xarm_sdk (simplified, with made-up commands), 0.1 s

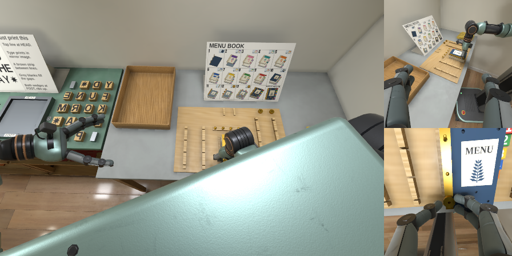R 245 -235 82, 0 0 -100, -41 -91 0, 22, tips 0 -19 145, 12 19 146, -12 19 146. L 381 144 355, 0 -87 -50, -100 0 0, 126, tips 0 75 145, 12 -74 147, -12 -74 147. Base. Camera 109 -22 816, 41 -16 -90, -37 -93 0
right.set_servo_cartesian([245.1, -235.1, 82.2, 179.9, -0.2, -24.3])
right.set_gripper_position(146)
right.move_thumb(0.0, -19.4, 144.8)
right.move_index(11.5, 19.4, 146.4)
right.move_middle(-11.5, 19.4, 145.9)
left.set_servo_cartesian([380.6, 144.3, 355.1, -179.9, -60.1, -90.2])
left.set_gripper_position(850)
left.move_thumb(0.0, 75.1, 145.5)
left.move_index(11.5, -74.1, 146.5)
left.move_middle(-11.5, -74.1, 146.5)
base.move(0.0, 0.0, 0.0)

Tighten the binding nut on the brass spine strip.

right.set_servo_cartesian([243.7, -234.6, 82.7, 180.0, -0.1, 4.5])
right.set_gripper_position(160)
right.move_thumb(0.0, -20.3, 144.8)
right.move_index(11.5, 20.4, 146.4)
right.move_middle(-11.5, 20.0, 145.9)
left.set_servo_cartesian([380.7, 144.6, 355.1, -179.8, -60.1, -90.2])
left.move_thumb(0.0, 75.2, 145.4)
base.move(-0.1, -0.2, 0.0)
